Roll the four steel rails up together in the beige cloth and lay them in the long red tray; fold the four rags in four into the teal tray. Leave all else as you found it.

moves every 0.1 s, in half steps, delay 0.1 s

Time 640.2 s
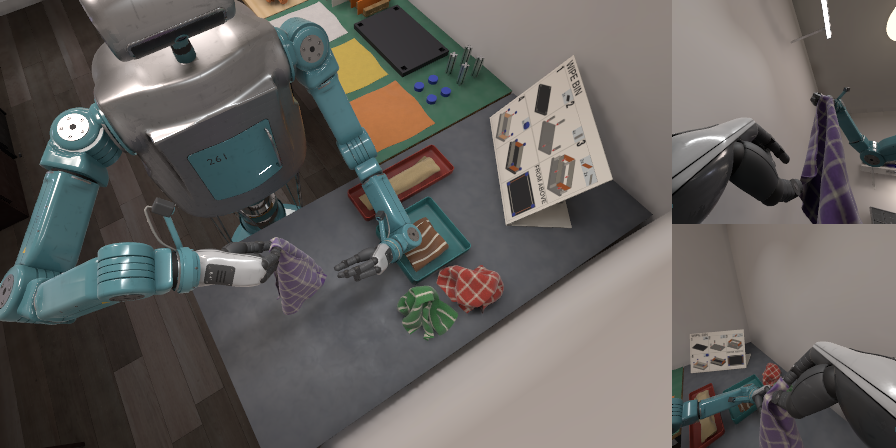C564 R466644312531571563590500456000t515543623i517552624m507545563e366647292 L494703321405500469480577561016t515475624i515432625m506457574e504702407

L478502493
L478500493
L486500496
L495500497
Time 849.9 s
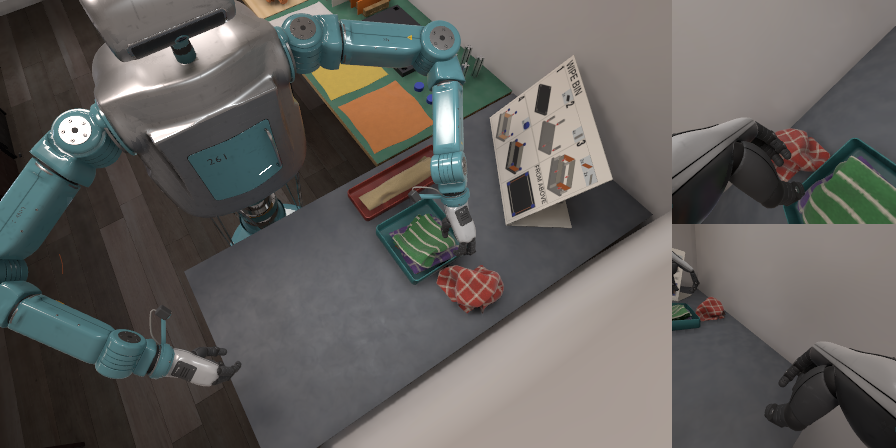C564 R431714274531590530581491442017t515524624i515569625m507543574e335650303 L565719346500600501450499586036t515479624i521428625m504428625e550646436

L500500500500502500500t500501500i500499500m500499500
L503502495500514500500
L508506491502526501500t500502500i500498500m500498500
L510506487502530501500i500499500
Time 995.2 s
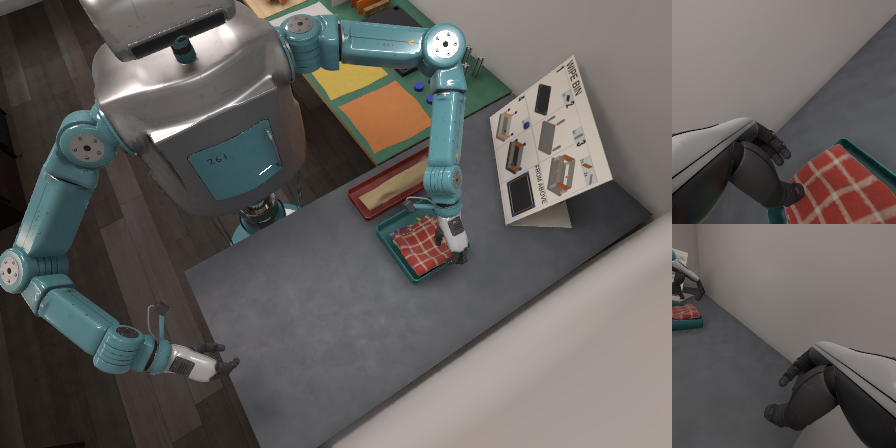C564 R430713276531590529581491442018t515524625i515570625m506544574e334674314 L562725343499600502451498587039t515480625i521427625m504426626e550640428

L504468498i500499500m500499500
L503470499
L503470499
L501482498
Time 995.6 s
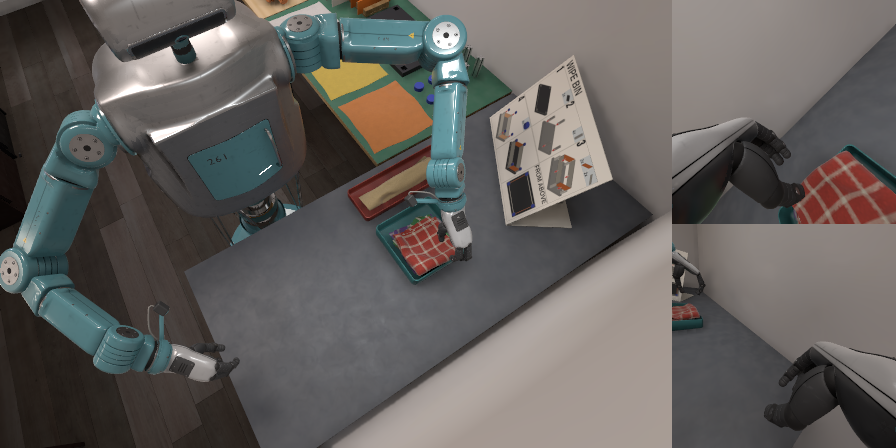C564 R430713276531590529581491442018t515524625i515570625m506544574e334674314 L562718343500600501451499587040t515480625i521426626m504426626e551638430

hold
L500500500
L500500500498500499500
hold
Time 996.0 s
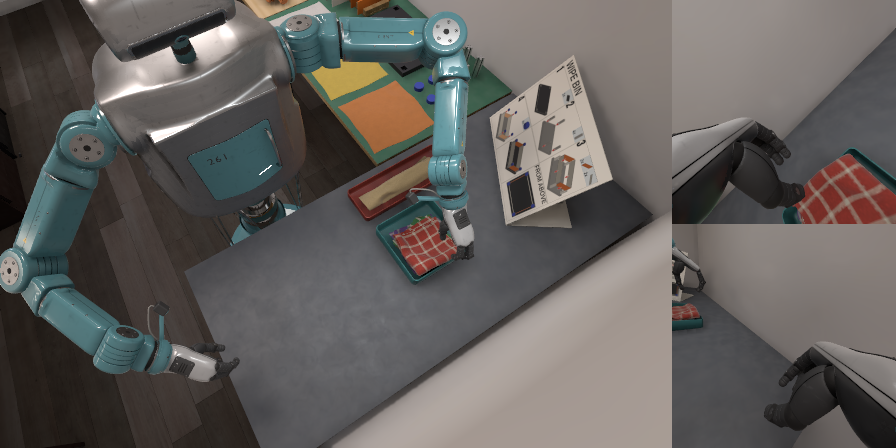C564 R430713276531590529581491442018t515524625i515570625m506544574e334674314 L562717343500600501451499587040t515480625i521425626m504425626e551637430

L500500500500500500500
hold
hold
R496496502t500498500i500502500 L489494498499502502500t501502500i500498500m500498500
R495492504 L479486496497504505500
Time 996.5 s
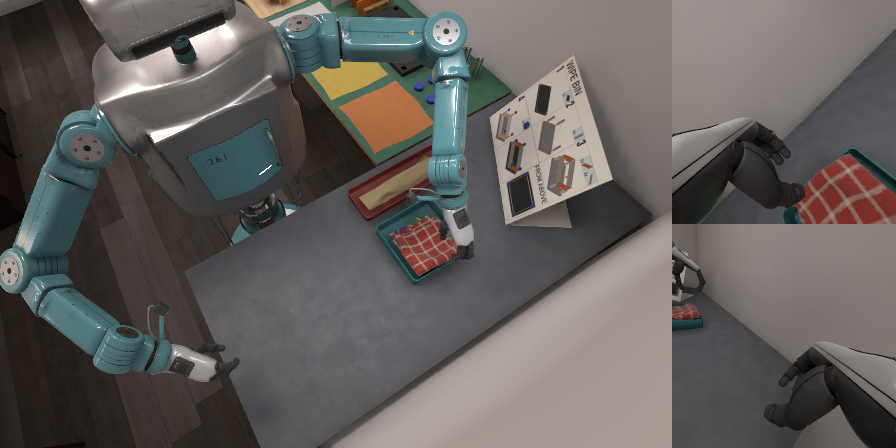C564 R430713276531590529581491442018t515524625i515570625m506544574e334673314 L562716343500600500451500587040t515480625i521425626m504425626e551637430

R495490504t500494500i500506500 L474482496499504506500t500506500i500495500m500495500
R495490504t500498500i500502500 L474482496499504506500t500502500i500499500m500499500
R495490504t500493500i500506500 L474482496499506506500t500507500i500494500m500494500
R494490506t500498500i500501500 L474482496496506507500t500502500i500499500m500499500
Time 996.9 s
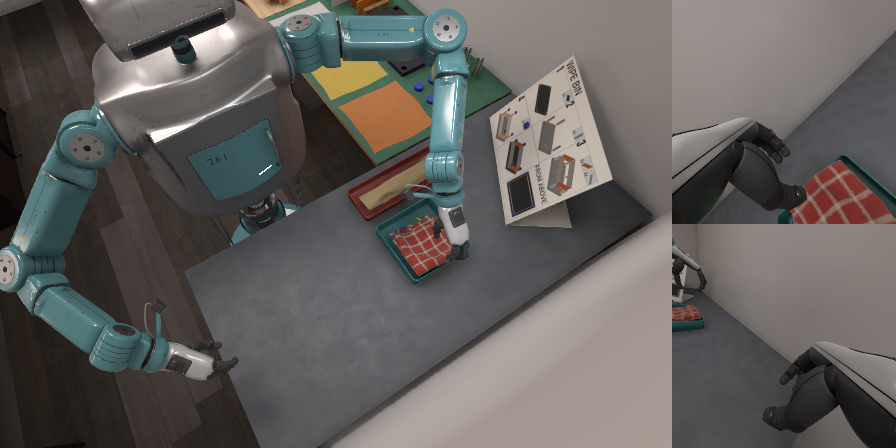C564 R429712276531590529581491442024t515520625i515575625m506544574e333672314 L557713342496600499454499589048t515484625i521422626m504422626e551636431

R494490506t500493500i500507500 L474482496496506507500t500507500i500493500m500493500
R495490504t500498500i500501500 L473482495499506506500t500501500i500499500m500499500
R495490504t500493500i500506500 L473482495499504506500t500507500i500493500m500493500
R495490504t500498500i500501500 L473482495497504505500t500502500i500498500m500498500
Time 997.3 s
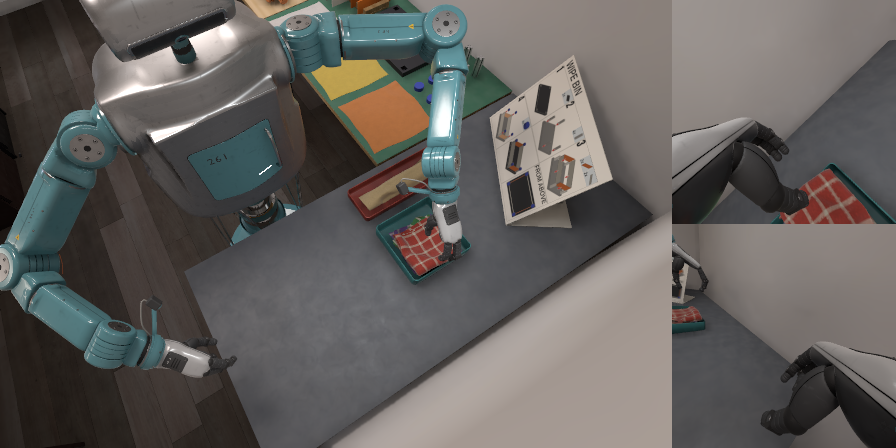C564 R428709278531590529581491442032t515515625i515579625m506544574e331671314 L552709341492600497458499591057t515489625i521417626m504417626e551635433

R495490504t500493500i500507500 L474482496497504505500t500507500i500493500m500493500
R495488504t500498500i500502500 L474482496499506506500t500503500i500498500m500498500
R495490504t500493500i500507500 L475482494499506506500t500508500i500493500m500493500
R495490504t500498500i500502500 L474484496497506508500t500503500i500497500m500497500e500488500
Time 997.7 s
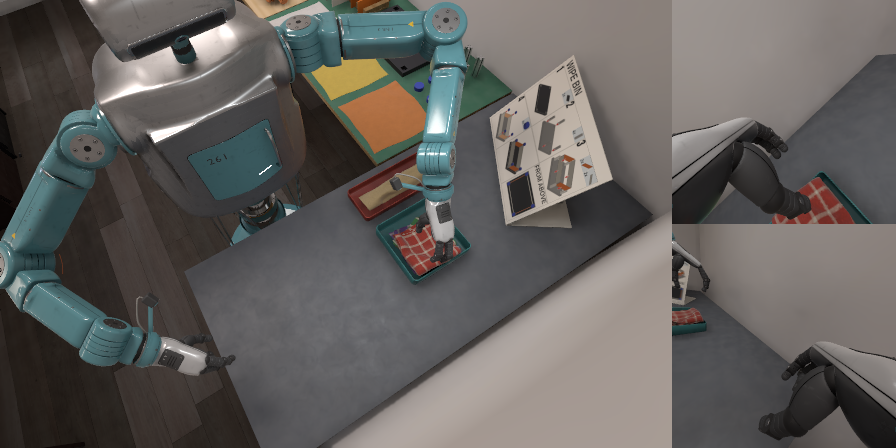C564 R427707278531590529581491442039t515510625i515584626m506544574e329669314 L546705340488599496461499592068t515494625i521412626m504412626e550635433

R494490506t500493500i500507500 L474484496497504508500t500508500i500492500m500492500
R494490506t500497500i500503500 L475482494497504505500t500504500i500496500m500496500
R495488504t500492500i500508500 L474482496497506505500t500508500i500492500m500492500
R495488504t500496500i500503500 L474482496499506506500t500504500i500496500m500496500
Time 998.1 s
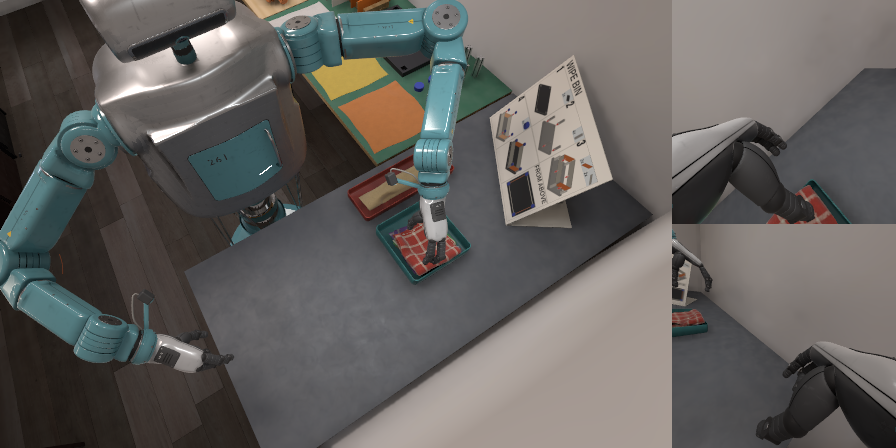C564 R425705280531590529581491442048t515504625i515590626m506544574e327667315 L539701338482598494465499594083t515502625i521404626m504405626e550633433

R495490504t500492500i500508500 L474482496499504506500t500507499i500494499m500493499
R495490504t500496500i500504500 L473482495496504507500t501504499
R495490504t500492499i500508499 L473482495496506507500t501506498i500494498m500493499
R495490504t500491498i500508498 L477484495499506506500i500496499m500495500
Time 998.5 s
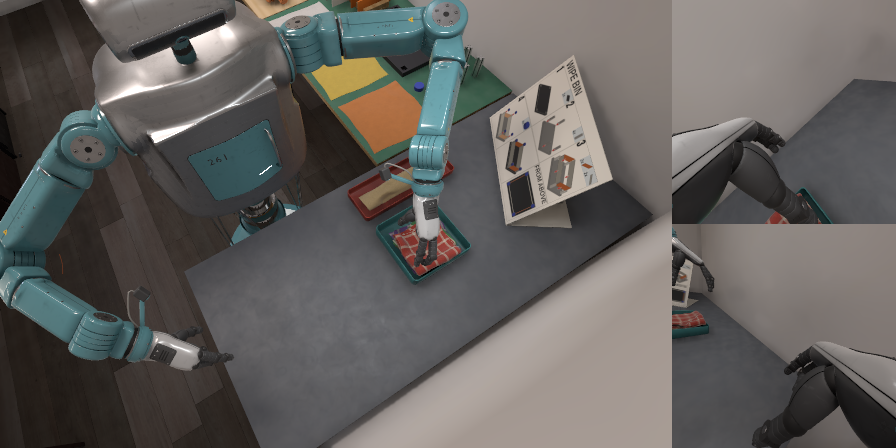C564 R424703280531590529581491442059t515496625i515598626m506544574e326666315 L534698338478597493468500595095t515509624i521398625m504398625e550632434

R496494502 L486490496
Lt500501500
hold
hold
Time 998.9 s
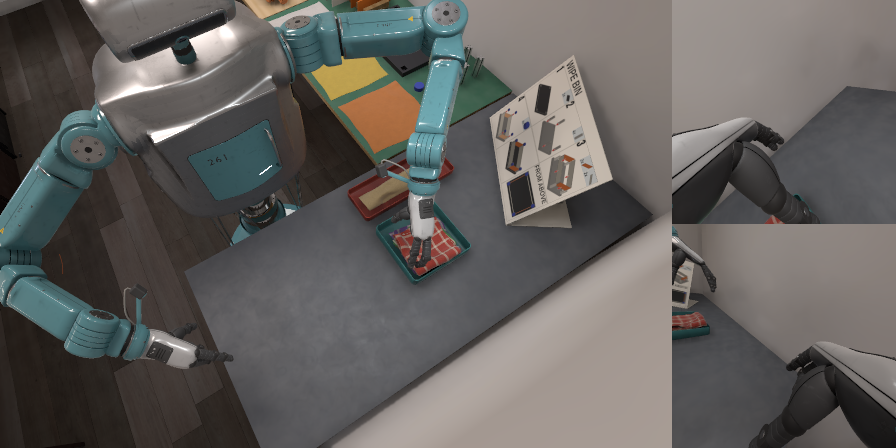C564 R424701281531590529581491442072t515488623i515605624m506544574e325665315 L531695337475597493470500596096t515513623i521394624m504393625e550632433

hold
hold
hold
hold
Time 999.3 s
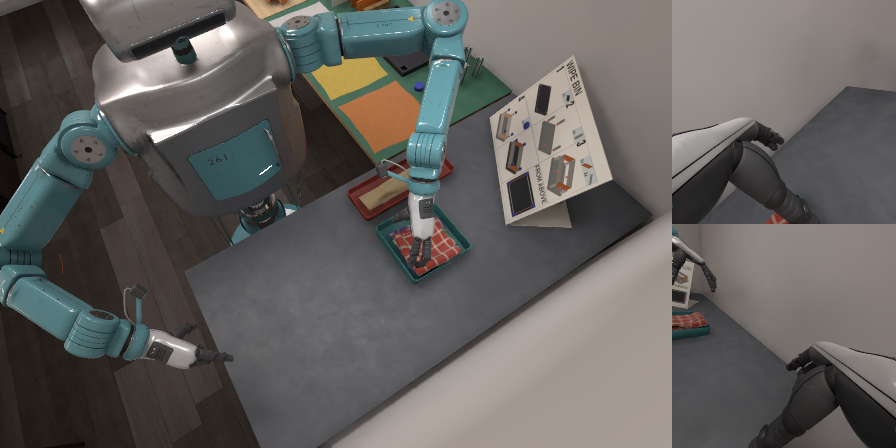C564 R424701281531590529581491442072t515488623i515605624m506544574e325665315 L531695337475597493470500596096t515512623i521394624m504393625e550632433

hold
hold
hold
hold
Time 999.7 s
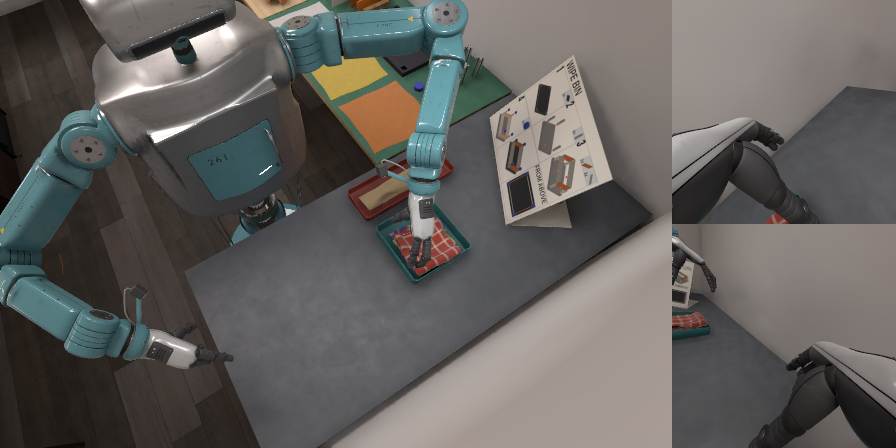C564 R424701281531590529581491442072t515488623i515605624m506544574e325665315 L531695337475597493470500596096t515512623i521394624m504393625e550632433

done
